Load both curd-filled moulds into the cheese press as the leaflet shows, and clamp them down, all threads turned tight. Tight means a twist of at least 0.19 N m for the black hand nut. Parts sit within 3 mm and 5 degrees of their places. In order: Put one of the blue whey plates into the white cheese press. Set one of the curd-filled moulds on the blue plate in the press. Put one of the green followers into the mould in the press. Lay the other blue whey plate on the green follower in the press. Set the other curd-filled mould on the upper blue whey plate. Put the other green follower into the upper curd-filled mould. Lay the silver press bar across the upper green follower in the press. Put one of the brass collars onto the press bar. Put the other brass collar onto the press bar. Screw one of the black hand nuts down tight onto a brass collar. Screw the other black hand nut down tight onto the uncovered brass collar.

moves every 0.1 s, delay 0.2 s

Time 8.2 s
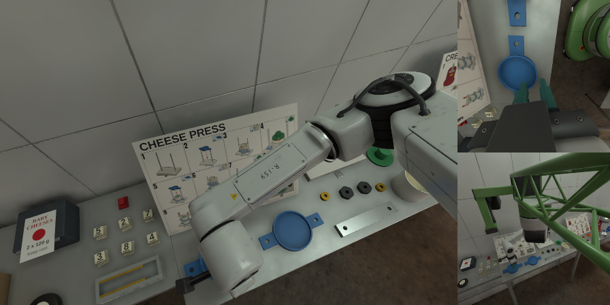C556 R501641264500600501554501416026e564556310

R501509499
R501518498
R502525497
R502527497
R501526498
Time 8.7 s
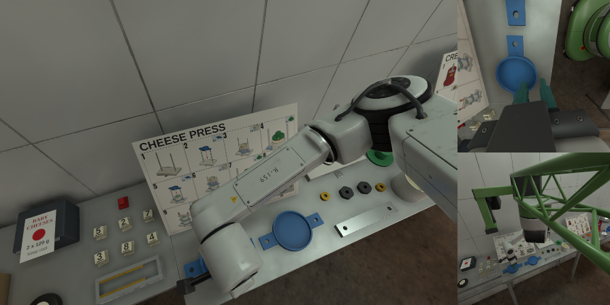C556 R502646263500600501554501416026e564559309

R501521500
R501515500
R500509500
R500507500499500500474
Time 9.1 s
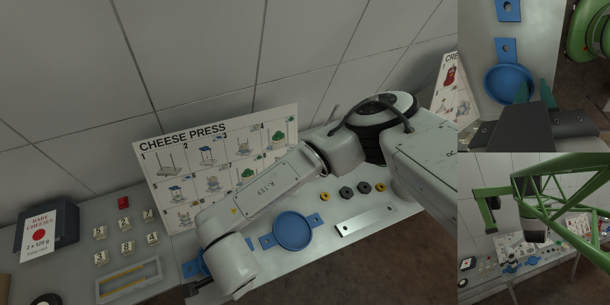C556 R502656263500600501554501416026e564563307

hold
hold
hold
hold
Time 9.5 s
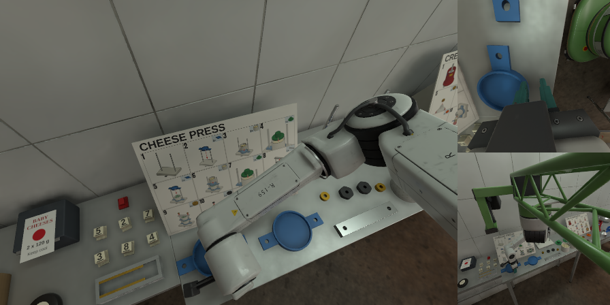C556 R502656263499600501554501416026e563563307

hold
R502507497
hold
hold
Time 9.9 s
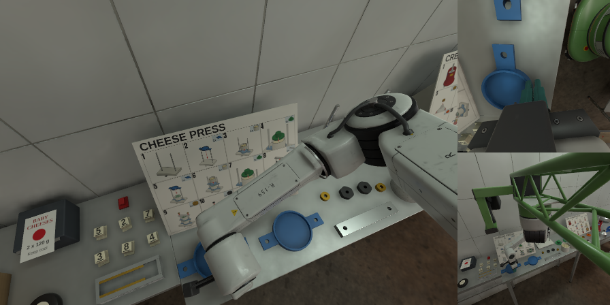C556 R502656263499600501554502416000e563563307

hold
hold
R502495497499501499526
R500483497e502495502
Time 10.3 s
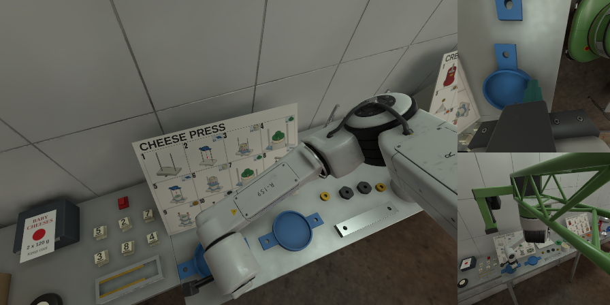C556 R502656263499600501554502416000e563563307

R494471499499502499500
R491468500499503499500
R491475499500503500500
R494485499500502500500
